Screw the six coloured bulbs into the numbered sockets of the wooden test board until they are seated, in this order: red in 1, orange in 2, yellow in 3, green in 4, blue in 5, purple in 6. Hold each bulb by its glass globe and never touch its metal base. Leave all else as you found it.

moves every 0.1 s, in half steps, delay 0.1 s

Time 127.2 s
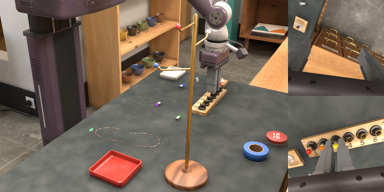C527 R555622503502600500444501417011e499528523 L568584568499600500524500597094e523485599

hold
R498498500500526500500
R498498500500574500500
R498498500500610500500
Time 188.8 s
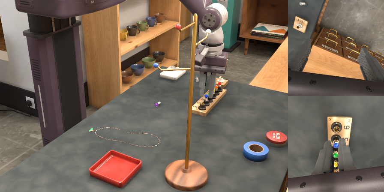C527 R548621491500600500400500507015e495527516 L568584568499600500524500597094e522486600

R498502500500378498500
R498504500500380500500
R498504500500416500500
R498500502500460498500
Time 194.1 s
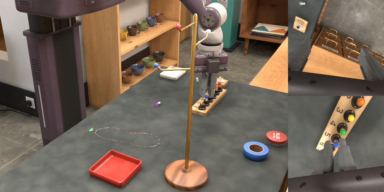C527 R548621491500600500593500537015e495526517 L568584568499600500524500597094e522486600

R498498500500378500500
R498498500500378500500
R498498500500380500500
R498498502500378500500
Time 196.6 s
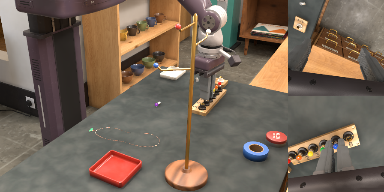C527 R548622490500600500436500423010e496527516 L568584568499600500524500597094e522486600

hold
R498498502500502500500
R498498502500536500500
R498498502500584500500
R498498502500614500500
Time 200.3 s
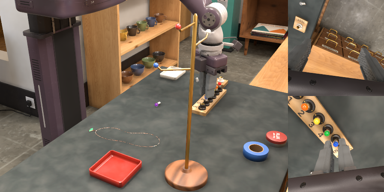C527 R548620490500600500566500425014e495526516 L568584568499600500524500597094e522486600

R498498500500380500500
R496498501500378500500
R496498501500378500500
R498498502500378500500
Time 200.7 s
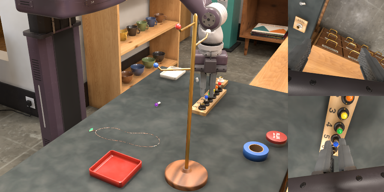C527 R548620490501600500599499516014e495526516 L568584568499600500524500597094e522486600

R498498502500378500500
R498498502500378502500
R498498500500378500500
R498498500500378500500
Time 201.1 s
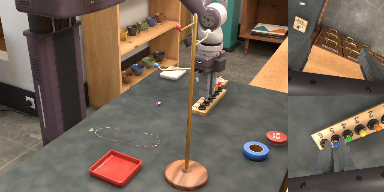C527 R549620491500600500550500587014e495526516 L568584568499600500524500597094e522486600

R496498501500378500500
R498498502498378500500
R498498502498378500500
R498498502500378500500
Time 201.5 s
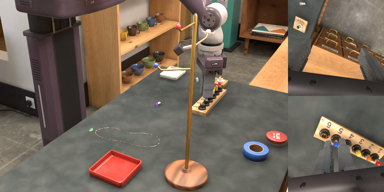C527 R549621491500600500463500593014e495526517 L568584568499600500524500597094e522486600

R498498500500380500500
R496498501500378500500e504498497 Le502506498
R496498501500378500500
R498500500500380500500
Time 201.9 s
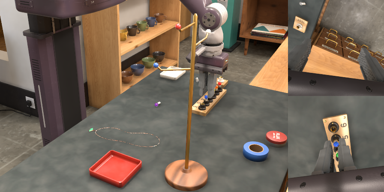C527 R548621491500600500408500539014e495526516 L568584568499600500524500597094e522486600

R498504502500380500500
R498506502500378500500
R498508500500380498500
R498506500500414498500
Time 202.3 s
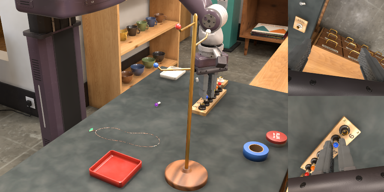C527 R548622491500600500412500453014e496527516 L568584568499600500524500597094e522487600

R498500502500462500500
R498498502500492500500
hold
hold
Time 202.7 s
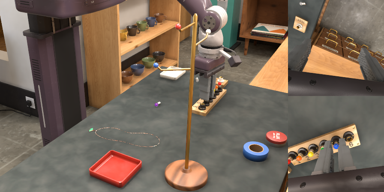C527 R549623491500600500436500423014e496528516 L568584568499600500524500597094e522487600

R496498501500500500500
hold
R498496500500500500497
R498496502500500500496
R498498502500500500497
hold
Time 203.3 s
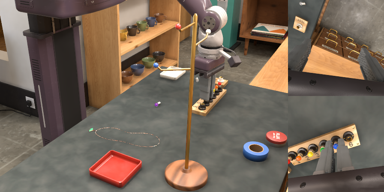C527 R548623490500600500436500423011e496528516 L568584568499600500524500597094e522487600

R498498500500502500500
R498498500500536500500
R498498500500584498500
R498498500498612498500
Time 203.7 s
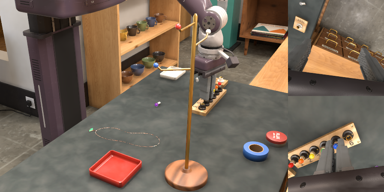C527 R548623490500600500423500436010e496528516 L568584568499600500524500597094e522487600

R498498500500620500500
R498498500500622500500
R498498502500622500500
R498498502500622500500
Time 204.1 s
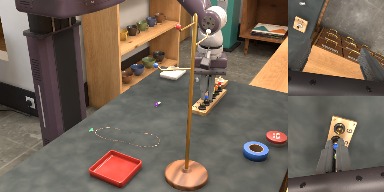C527 R548623490500600500402501519010e495528516 L568584568499600500524500597094e522487600

R498498502500622500500
R498498500500622500500
R498498500500622500500
R498498500500620500500
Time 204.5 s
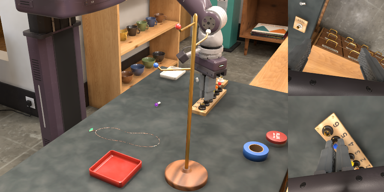C527 R548623490500600500454500589010e496528516 L568584568499600500524500597094e522487600

R498498502500620500500
R498498502500622498500
R498498502500622498500
R498498500500622500500
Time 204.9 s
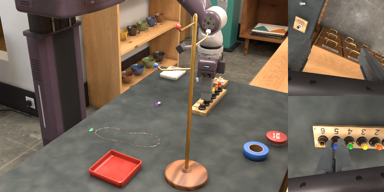C527 R548623490500600500550500587010e495528516 L568584568499600500524500597094e522487600

R498498500500622500500
R498498502500622498500
R498498502500622498500
R498498502500622500500
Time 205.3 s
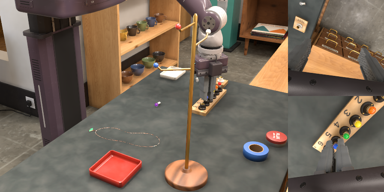C527 R548623490500600499597500526010e495528516 L568584568499600500524500597094e522487600

R498498502500622500500
R498498502500622498500
R498498500500622498500
R498498500500622498496
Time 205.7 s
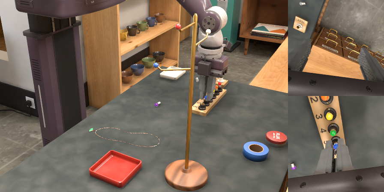C527 R549623491500600500581500441010e495528516 L568584568499600500524500597094e522487600

R498498500500622500508
R498498502500622500500
R498498500500620500510
R498498500500586498505
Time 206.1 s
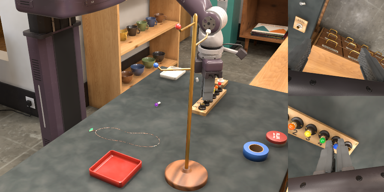C527 R548623490500600500504500400020e495529516 L568584568499600500524500597094e522487600

R500498502498538498500
R498498502498508500500
hold
R496498503500500500500
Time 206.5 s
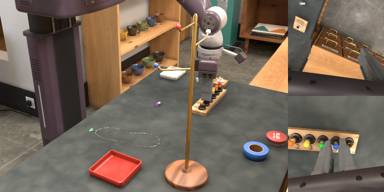C527 R549623490500600500476500403015e495528516 L568584568499600500524500597094e522487600

hold
hold
R486480502500498500500
R470462502500490500500e496478499 Le505496495
R442456502500460500500
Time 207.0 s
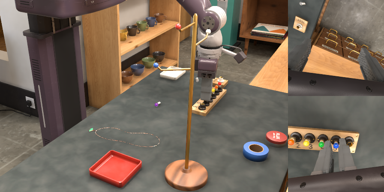C527 R548622491500600500477500403015e495526516 L568584568499600500524500597094e522487600

R413462502500430500506
R397478503500416500500
R391496503502416502500
R393516503502416502500
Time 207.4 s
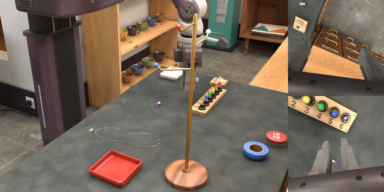C527 R532615491501600499519499402021e487510516 L568584568499600500524500597094e522486600

R404530504500418502500
R426540503500432502500
R450542503500450502500
R472538502500472502500
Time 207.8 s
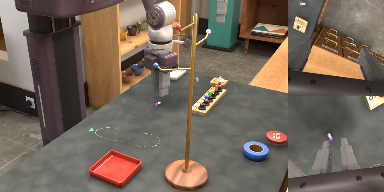C527 R512622491501600500572500430021e479507513 L568584568499600500524500597094e522486600

R488526502
R494514503
hold
hold
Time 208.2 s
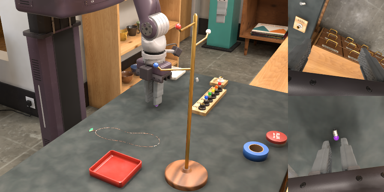C527 R509627491500600500577500437021e480510512 L568584568499600500524500597094e522486600

hold
R502504498500498500496
R501510496
R502512498
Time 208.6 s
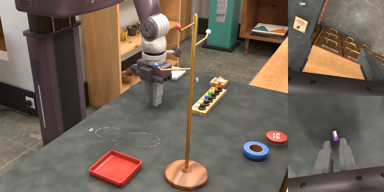C527 R509629491500600500578501437017e480512511 L568584568499600500524500597094e522486600

R500510500
R500508500
R498506500
hold
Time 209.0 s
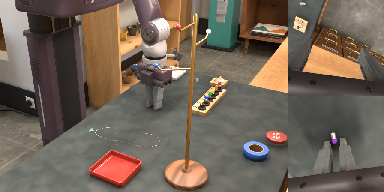C527 R510631490500600500578501437017e480513511 L568584568499600500524500597094e522486600

hold
hold
R500498502500500500497
R500498502500500500496
hold
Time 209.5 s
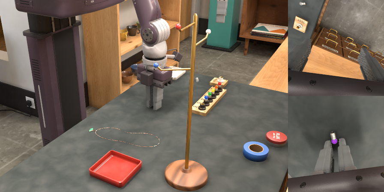C527 R510631490500600500578501437013e480514511 L568584568499600500524500597094e522486600

R498498500500500498497
hold
R498498502498500500497
R498498502
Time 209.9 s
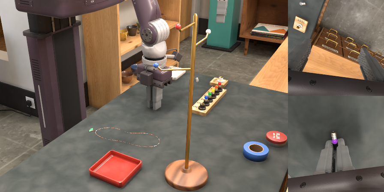C527 R510631490500600500578500437010e480514511 L568584568499600500524500597094e522486600

hold
R502486500500494500500
R512468498500486500500
R529456494500460500500
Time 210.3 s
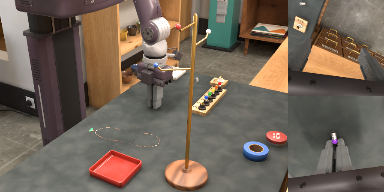C527 R510629490500600500580500440010e480513511 L568584568499600500524500597094e522486600

R549454489500422500500
R566458484502396500500
R578464483502386500500
R584472480500386500500
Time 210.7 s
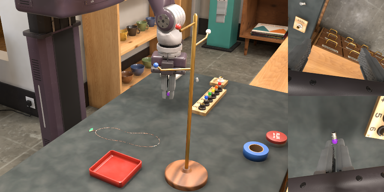C527 R522620487500600500600500494010e483510513 L568584568500600500524500597094e522486600

R588478479500384500500
R588482479498390498500
R592484479495394493500
R578490483485420480500e519524505 Le500504500
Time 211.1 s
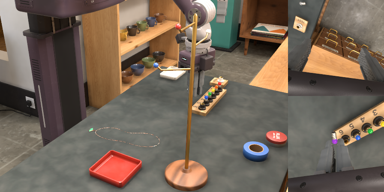C527 R541616483500600500572500570010e489519513 L568584568500600500524500597094e522486600

R555496488472460462500
R529498494466490448500
R510498499465500440500
R500500502467500438500
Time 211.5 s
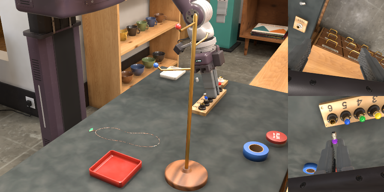C527 R552615480529594483549500587010e490517515 L568584568499600500524500597094e522486600

R496502501467500440500
R496502501470500446500
R496502503475502455500
R494502503481502464500
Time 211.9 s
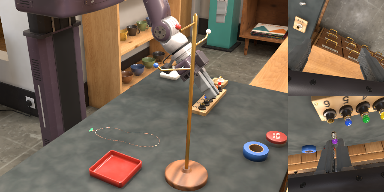C527 R552616480562570465549500587010e485515518 L568584568499600500524500597094e522486600

R494504503486500476500
R496502503492500485500
hold
hold
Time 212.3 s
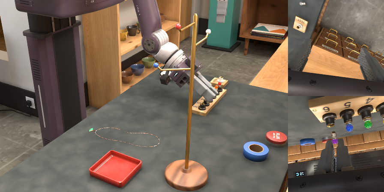C527 R552617480572556459549500587010e484522518 L568584568499600500524500597094e522486600

hold
R498512500494496503500
R498522500490494503500
R496518503492496503500
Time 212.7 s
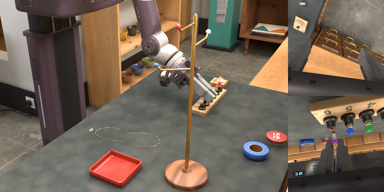C527 R552620480572556459547504588010e485524518 L568584568499600500524500597094e522486600

R493506505
R491496507
R489492508
R489492506
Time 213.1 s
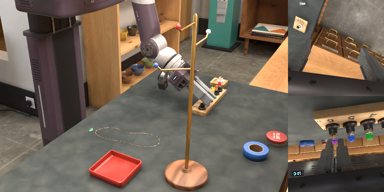C527 R551620481572556459547505588010e484524518 L568584568499600500524500597094e522486600

R489494506
R493492505
R494488503
R494486503
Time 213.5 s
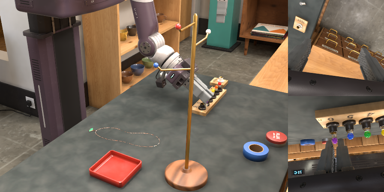C527 R550619482572556459547505588010e484523519 L568584568499600500524500597094e522486600

R493488505
R491490507
R487496508
R491502505
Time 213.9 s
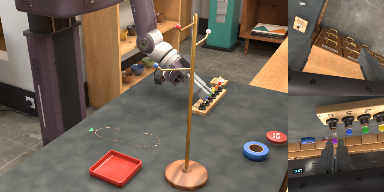C527 R548617483572556459547505588010e483521519 L568584568499600500524500597094e522486600

R494506503
R498508500
R498506500
hold
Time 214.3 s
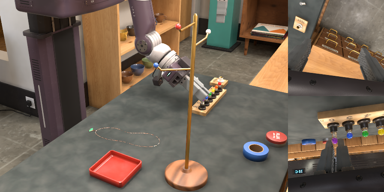C527 R547619483572556459547505588010e483522519 L568584568499600500524500597094e522486600

hold
hold
R498500502500500500508
hold
hold
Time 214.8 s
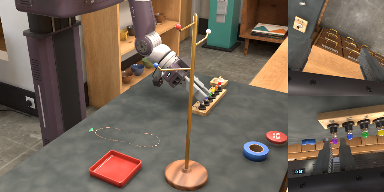C527 R547619483572556459547505588018e483522519 L568584568499600500524500597094e522486600

hold
R498498500505500505500
R498498500512500516500
R496500501522502529500
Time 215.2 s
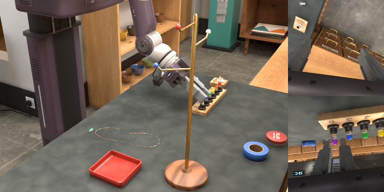C527 R547619483570559460547504588018e483522519 L568584568499600500524500597094e522486600

R494500503530506540500
R494500503533506546500
R495500505531504550500e524474486 Le502504500
R492502503530502552500
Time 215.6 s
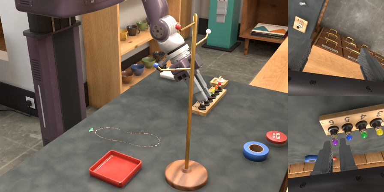C527 R546620483548583473549500587018e485514518 L568584568499600500524500597094e522486600

R495502505529500550500
R495502505529500550500
R494502503529500550500
R494502503520476542497
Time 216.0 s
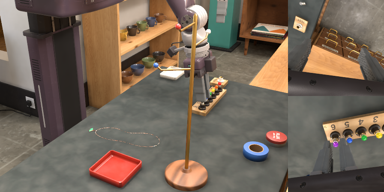C527 R545621484513599493549500587018e490517515 L568584568500600500524500597094e522486600

R494502503507430521500
R496502503501408506500
R498502502500416500500
R498502502500444498500
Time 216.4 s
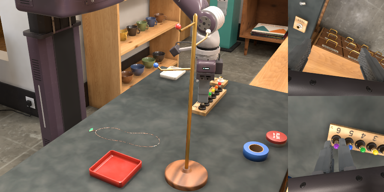C527 R545621484500600500496500600015e493528513 L568584568500600500524500597094e522486600

R498500502500474498500
hold
hold
hold
R498498500500502500497
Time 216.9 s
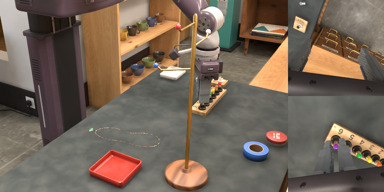C527 R545622484501600500485500599015e493527513 L568584568499600500524500597094e522486600

R498498500500500500496
R498498502500500500497
hold
R498498502500528500500
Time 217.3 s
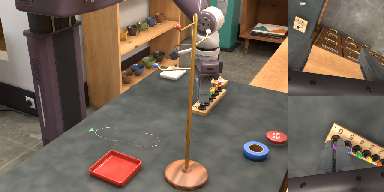C527 R545622484500600500485500599010e493528513 L568584568499600500524500597094e522486600

R498498502500574500500
R498498500500608500500
R498498500500620500500
R498498500500622500500
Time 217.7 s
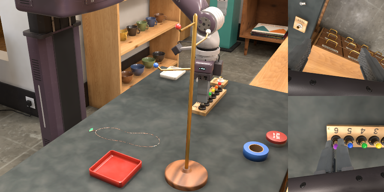C527 R545622484500600500541500591010e493528513 L568584568499600500524500597094e522486600

R498498502500622500500
R498498502500620500500
R498498502500622498500
R498498502500622498500
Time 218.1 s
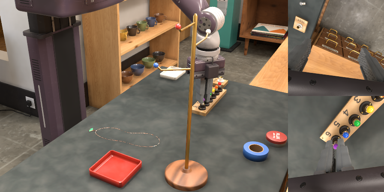C527 R545622484500600500599500514010e493528513 L568584568499600500524500597094e522486600

R498498500500622500500
R498498500500622500500
R498498500500622500500
R498498502500620500500
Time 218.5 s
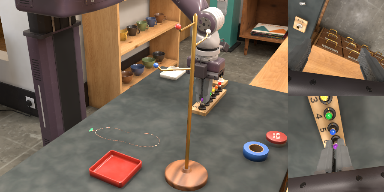C527 R545622484500600500580500440010e493528513 L568584568499600500524500597094e522486600

R498498502498620500500
R498498502498620500500
R498498502500622498500
R498498500500594498505
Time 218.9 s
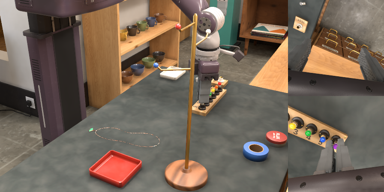C527 R545622484500600500492500400010e493528513 L568584568499600500524500597094e522486600

R498498500500546500500
hold
hold
hold
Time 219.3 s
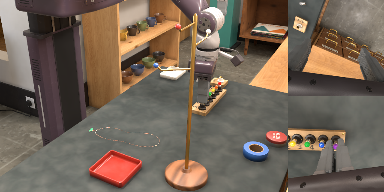C527 R545622484500600500472500404010e493528513 L568584568499600500524500597094e522486600

hold
hold
R496498503
R496496503500474500500
R498492502500426500500
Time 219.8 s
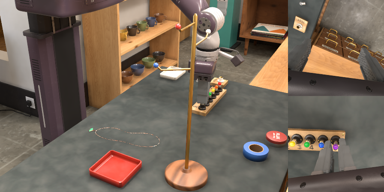C527 R545622484500600500474500404015e493528513 L568584568499600500524500597094e522486600

R498490502500392500500
R498492502500380500500
R498494502500378500500
R498496500500378500500
